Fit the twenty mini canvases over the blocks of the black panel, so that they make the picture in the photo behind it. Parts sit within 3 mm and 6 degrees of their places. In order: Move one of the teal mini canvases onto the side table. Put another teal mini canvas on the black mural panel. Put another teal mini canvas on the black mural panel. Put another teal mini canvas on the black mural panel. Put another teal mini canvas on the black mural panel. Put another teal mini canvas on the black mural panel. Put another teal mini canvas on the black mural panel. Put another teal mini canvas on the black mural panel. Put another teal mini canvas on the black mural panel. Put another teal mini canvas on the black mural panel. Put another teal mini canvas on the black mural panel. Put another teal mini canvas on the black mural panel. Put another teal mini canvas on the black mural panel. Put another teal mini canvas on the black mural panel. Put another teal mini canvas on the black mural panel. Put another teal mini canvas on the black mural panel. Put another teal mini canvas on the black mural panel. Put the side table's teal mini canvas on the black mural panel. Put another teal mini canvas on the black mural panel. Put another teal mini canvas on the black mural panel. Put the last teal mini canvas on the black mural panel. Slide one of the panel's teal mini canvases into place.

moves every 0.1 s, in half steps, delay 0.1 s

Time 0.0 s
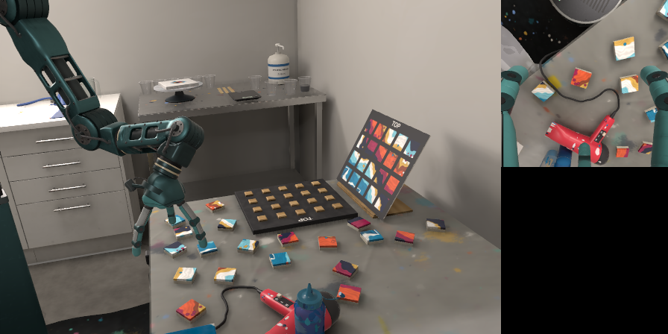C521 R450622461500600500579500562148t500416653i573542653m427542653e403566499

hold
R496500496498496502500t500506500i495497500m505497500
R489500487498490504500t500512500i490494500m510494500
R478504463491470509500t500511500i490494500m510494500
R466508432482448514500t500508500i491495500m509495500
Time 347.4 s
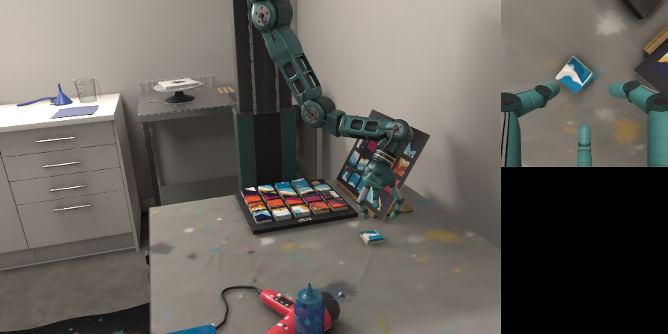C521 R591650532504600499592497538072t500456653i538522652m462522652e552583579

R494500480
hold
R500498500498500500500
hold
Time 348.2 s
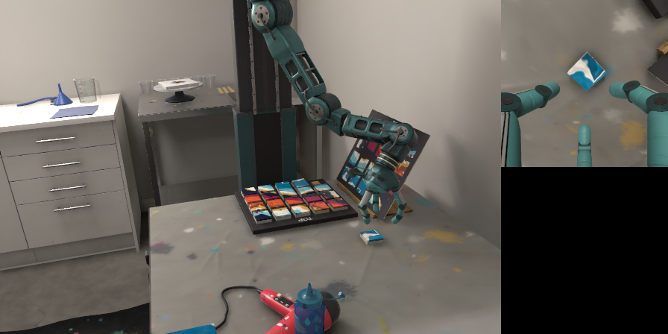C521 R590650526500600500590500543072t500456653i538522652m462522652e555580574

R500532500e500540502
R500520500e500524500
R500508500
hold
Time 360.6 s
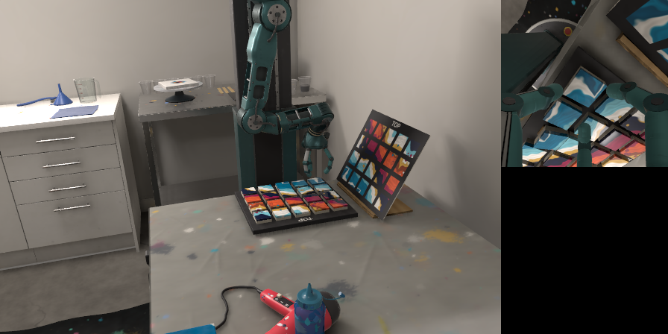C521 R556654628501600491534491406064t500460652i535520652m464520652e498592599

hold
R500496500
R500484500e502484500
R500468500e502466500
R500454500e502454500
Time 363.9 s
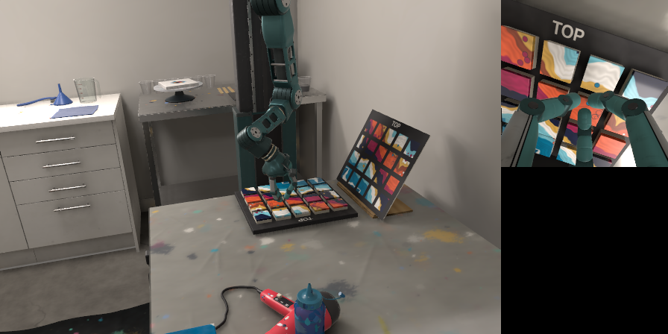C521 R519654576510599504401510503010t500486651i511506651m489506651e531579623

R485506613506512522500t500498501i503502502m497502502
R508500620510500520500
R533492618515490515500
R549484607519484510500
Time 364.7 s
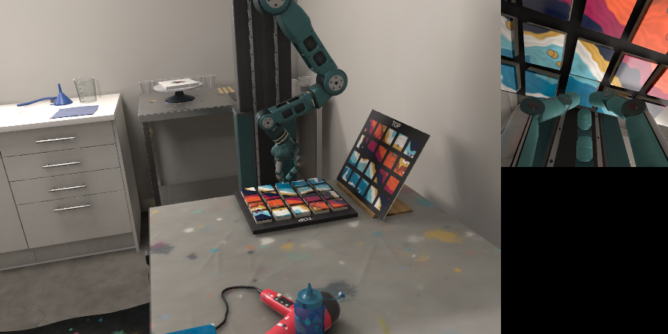C521 R525652612494598517400495499015t500484652i514508653m487508652e568565614

hold
hold
hold
R498504500504500503500
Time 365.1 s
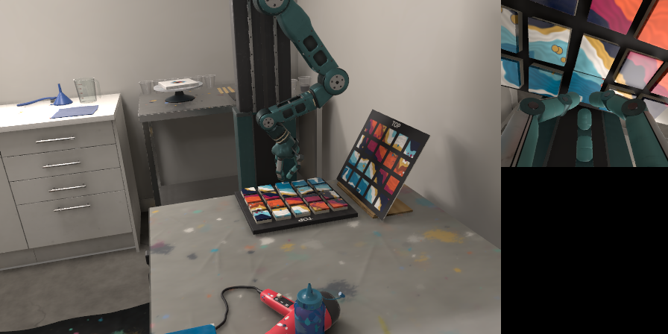C521 R525652614495598518400495499015t500484652i514508653m487508652e570565612

R500506500505500505500
R500508500507498507500
R502506498507500507500
R504508501505500505500
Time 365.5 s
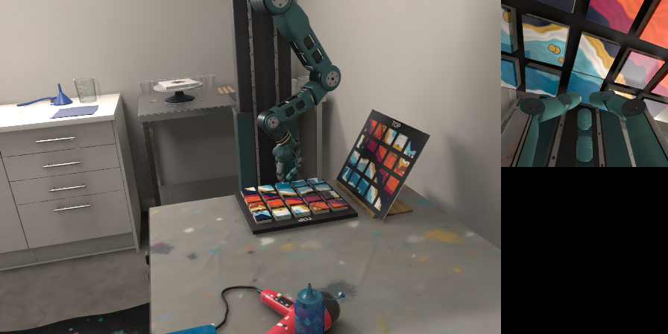C521 R525653613490597522400491497015t500484652i514508653m487508652e565565627

R504506501504500503500
hold
hold
hold
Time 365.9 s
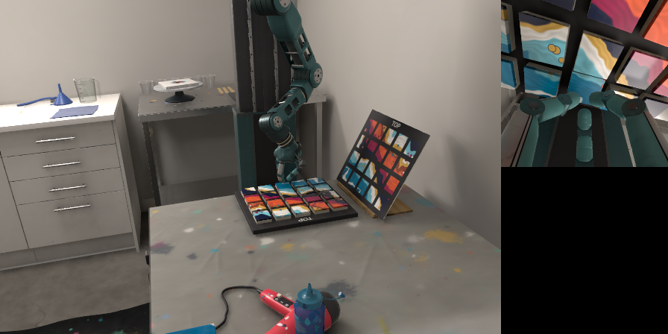C521 R526654614489596524401489497015t500484652i514508653m487508652e552565644

hold
R497502504496492497500
R495504505493486495500
R497504506491484492500
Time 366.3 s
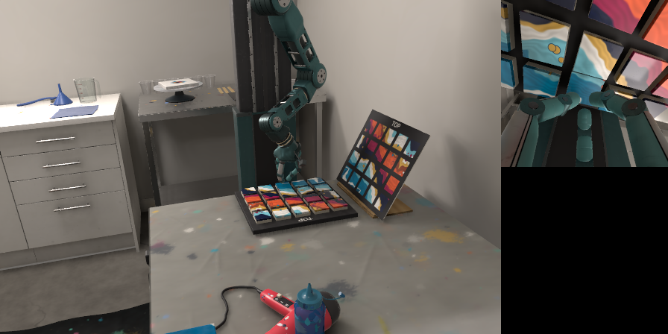C521 R525654614489597522401490494015t500484652i514508653m487508652e555565641

R499506504492482490500
R499506506492480488500
R496506509490478488500
R496508509492480488500
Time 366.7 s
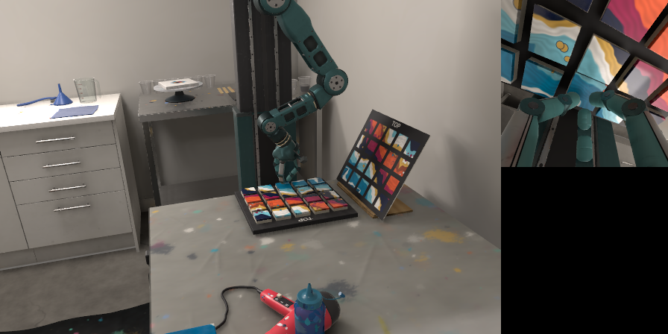C521 R525655615494599514402496482015t500484652i514508653m487508652e568565613

R499516506495488493500
R499522504
R500520502
R502516500
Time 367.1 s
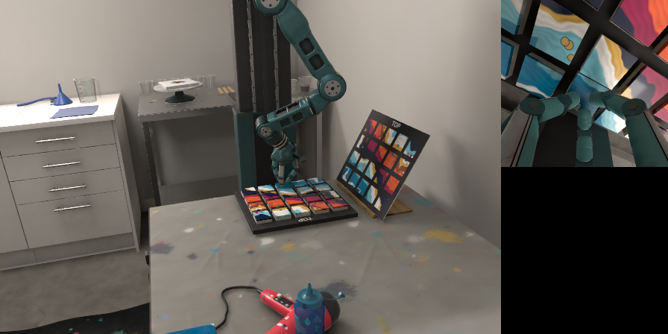C521 R525659616497599510403500475015t500484652i514508653m487508652e566567601

R500510500
R500508500
R498506502
R497504504
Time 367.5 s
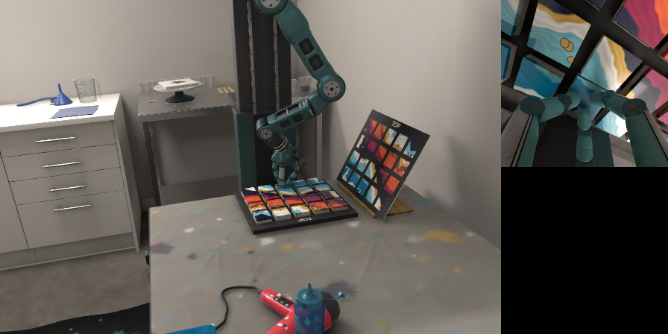C521 R525660616497599511403500475014t500484652i514508652m487507652e566568601

R497504506m499501501
R497504507m498501501
R497504507
R497504507t500499501
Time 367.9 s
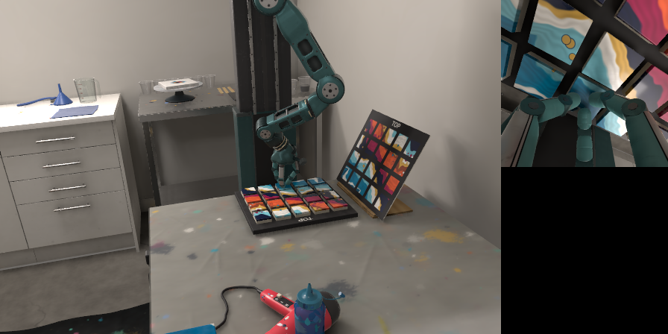C521 R525660617497599511403500475013t500485652i513508652m488507652e565568596

R497504507
R497504507m496502502
R497504506
R495506503498500500500t500497502
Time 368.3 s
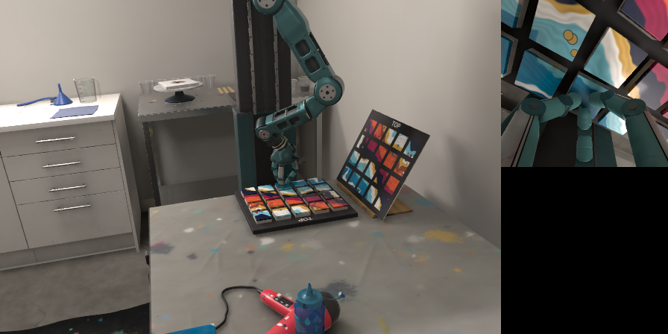C521 R524660618497599511403500475012t500486652i513508652m488507652e563568591

R495508503494500499500m496502502
R497508504492500499500i502501501m496503502
R497510504490500498500t500496502
R498510502488500498500m495503502
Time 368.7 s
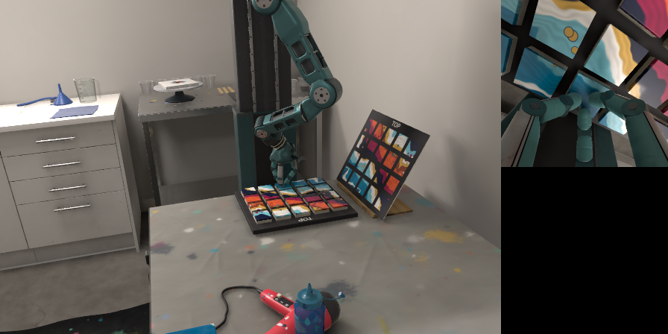C521 R524660619498600507403500475013t500486652i513508652m487507652e559569584

R498512502488500498500t500495502
R500512502490500498500t500494502m495503503
Rt500497501m499500501
R500504502
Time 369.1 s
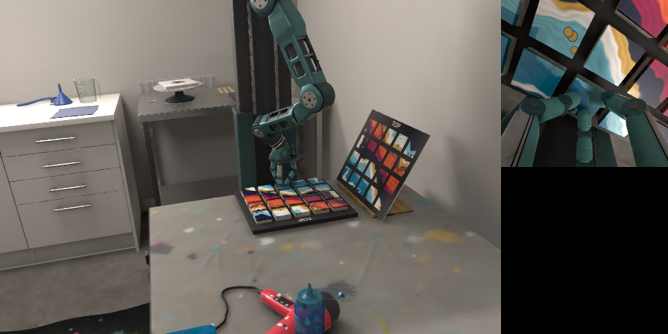C521 R524661619500600500403500475016t500484652i514508652m485509653e551571578

R500494500
R502480500m499500501
R502460500t500500499i499500500m501500500
R500452500t500502499
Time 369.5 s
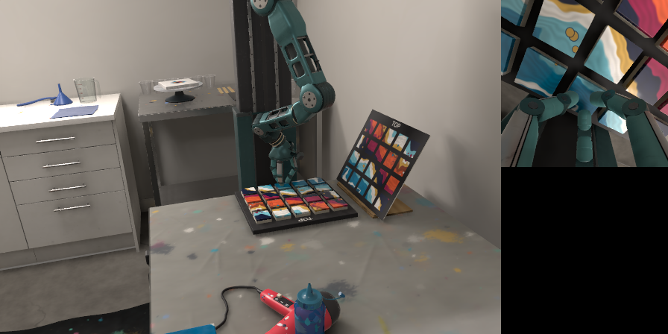C521 R524658619500600500403500475018t500482653i515508653m485509653e551571577

R498460498m501499499
R498474500
R500486500
hold
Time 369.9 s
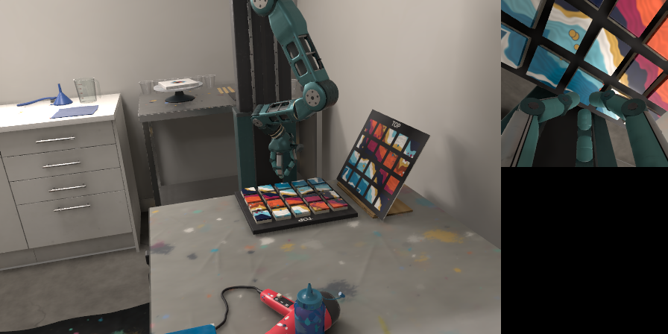C521 R524651619500600500403500475015t500484652i514508653m486508653e553569575

hold
R498502491500500502500t500499500i501501500m499500500
R494500480497502506500t500494500i506503500m494503500
R485498461494504511500t500488500i511506500m490506500
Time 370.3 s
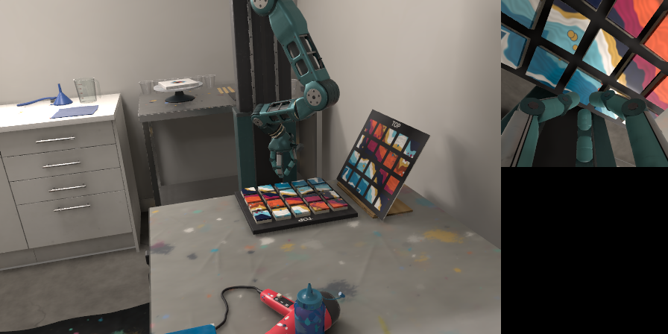C521 R523651618499600499403499475017t500483652i514508653m486508652e554568575

R476498445491506517500t500484500i514508500m486508500
R469502437489506516500t500483500i515509500m485509500
R460508440486506512500t500483500i516509500m484509500
R457512439485506505500t500483500i516509500m484509500
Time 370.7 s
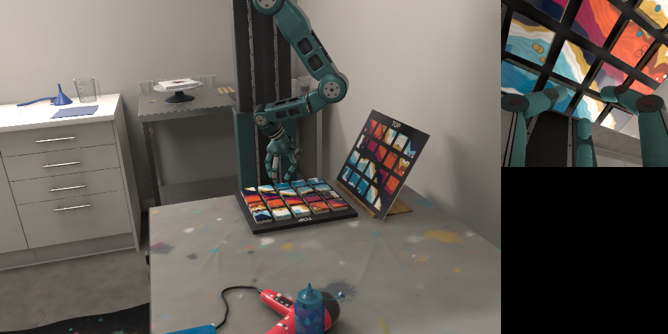C521 R518651607489599494403488479054t500464653i530517653m470517653e566566590

R455512435488504500500t500486500i513508500m486508500
R460512431489502496500
R469512425491500494500
R483510417494500491500
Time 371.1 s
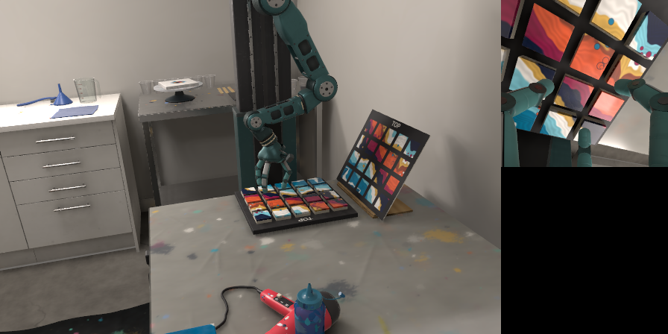C521 R510653594489598486402487483088t500448653i545526653m455526653e560570614

R496508412496496487500
R515504411501492484500
R535500413507488483500
R554496419512486482500
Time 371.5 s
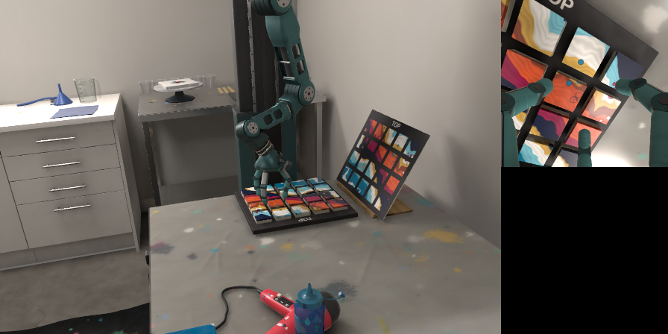C521 R511655576499599486402496479089t500447653i545526653m454527653e542576624

R578494431517482485500
R597492449521476488500
R614490481523468496500
R618490512524464502500
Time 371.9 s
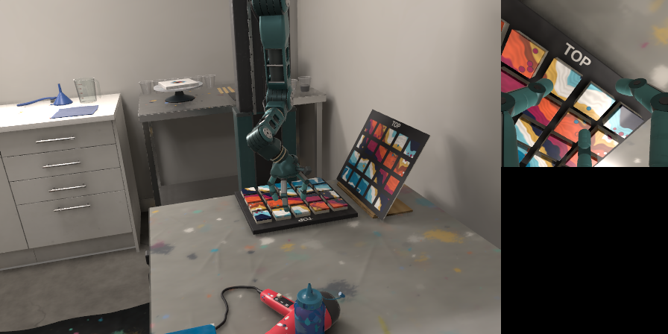C521 R528653564508600501407508465089t500447653i545526653m454527653e524580621

R607490547519458510500
R593492570514452515500
R570490591503448515500
R549484597496444511500
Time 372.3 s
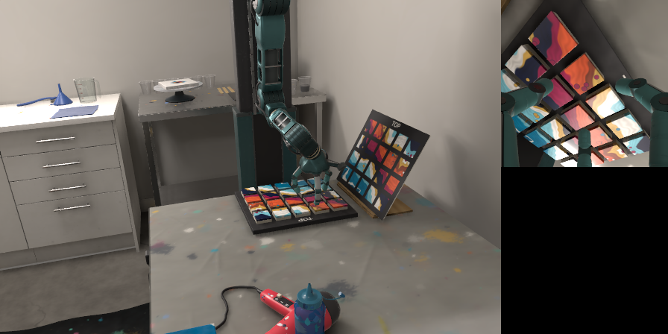C521 R549651575496599514421506439089t500447653i545526653m454527653e515581617

R534478602491442506500
R527466605488436498500
R525454606488434488500
R520446601493438482500
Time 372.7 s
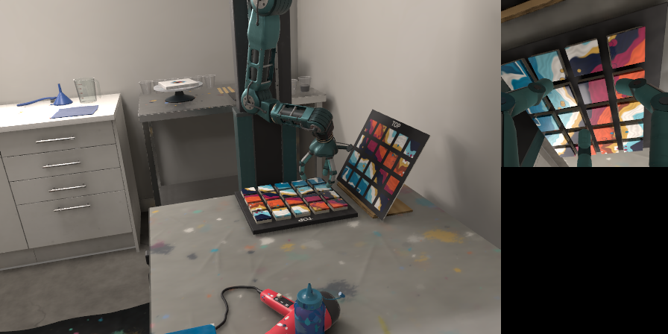C521 R556646596489599503454498411089t500447653i545526653m454527653e503579618

R512448590497446481500
R505464560501464486500
R502480533502480490500
R502492513503492496500
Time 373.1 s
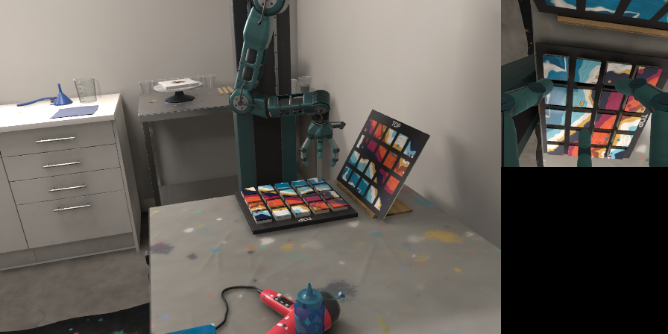C521 R558637612499600499484498401089t500447653i545526653m454527653e492577611

hold
R502500500
hold
hold
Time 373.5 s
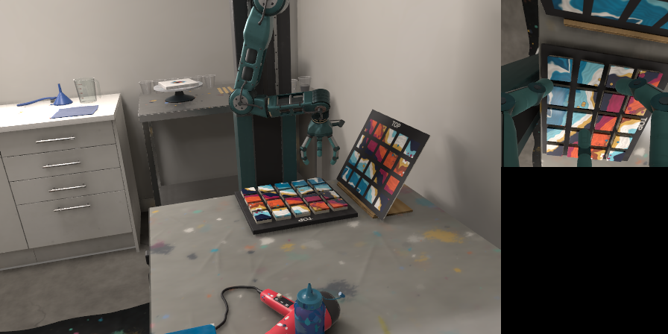C521 R559636613500600500486500401089t500447653i545526653m454527653e492577611

hold
hold
hold
hold
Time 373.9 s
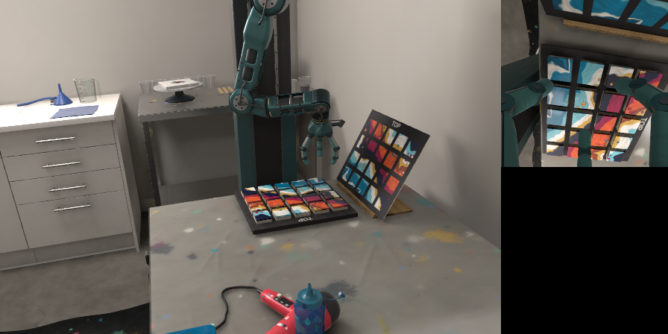C521 R559636613500600500486500401089t500447653i545526653m454527653e492577611

hold
hold
hold
hold
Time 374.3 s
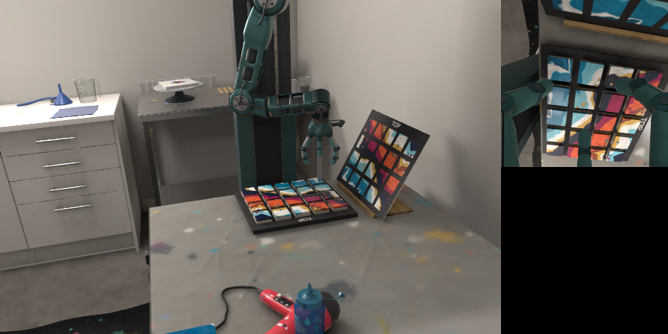C521 R559636613500600500486500401089t500447653i545526653m454527653e492577611

done
